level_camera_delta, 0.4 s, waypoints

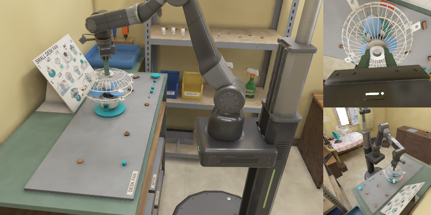R -241 510 1193, 1 100 0, -24 0 97, 37. Base. Camera 1578, 1 51 86, 100 -1 0

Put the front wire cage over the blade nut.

R500503497500500500463 B500500500
